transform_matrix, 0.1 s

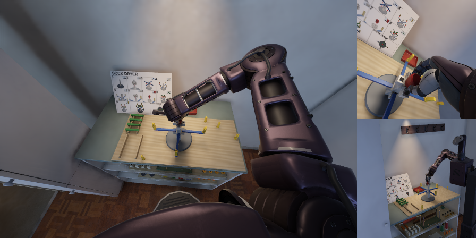R 473 -85 234, 0 0 -100, 88 -47 0, 25, tips 11 20 104, 20 57 105, 5 58 105, -9 36 47, -18 35 43. Base. Camera 124 -14 711, 59 -12 -80, -20 -98 0
matrix: 0.472 0.882 -0.001 0.473 0.882 -0.472 0.000 -0.085 0.000 -0.001 -1.000 0.234; gripper: 0.025; thumb: 0.011 0.020 0.104; index: 0.020 0.057 0.105; middle: 0.005 0.058 0.105; ring: -0.009 0.036 0.047; little: -0.018 0.035 0.043
base: 0.000 0.000 0.000

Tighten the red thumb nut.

matrix: 0.461 0.887 -0.001 0.473 0.887 -0.461 0.002 -0.087 0.001 -0.001 -1.000 0.234; gripper: 0.010; thumb: 0.017 0.039 0.099; index: 0.019 0.049 0.103; middle: 0.004 0.049 0.102
